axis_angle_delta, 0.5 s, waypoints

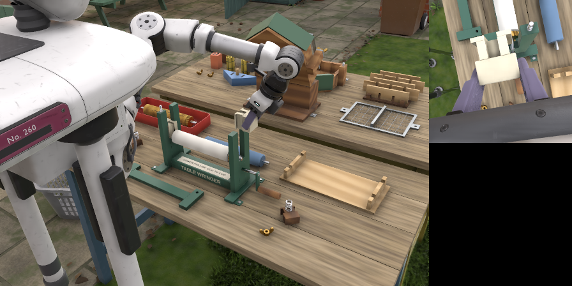R 667 -122 1065, 2 49 -87, 100 -5 0, 43. Base. Camera -217 -623 1636, 69 49 -53, 55 -83 -6

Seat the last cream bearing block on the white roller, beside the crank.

position: 2.6 3.2 0.4; rotation: 0.93 -0.37 -0.01 0.3; gripper: 3.3
base: 0.0 0.0 0.0
